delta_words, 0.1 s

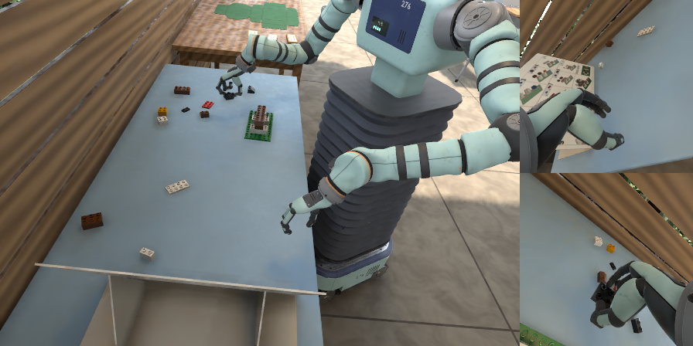R -57 602 1127, 8 99 -13, -97 11 21, 17, tips 14 19 91, 14 58 91, 5 38 53. L 147 618 544, 0 100 0, 96 0 29, 41, tips 12 -12 104, 18 -66 105, 3 -66 106. Base. Camera 1448, 6 65 76, 100 -9 0

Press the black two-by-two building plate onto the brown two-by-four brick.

R up 1 tipaway 0 close 15t500505498i501493497m500500500 L up 1 tipaway 0t500500500i499500500m500500500 B500500500
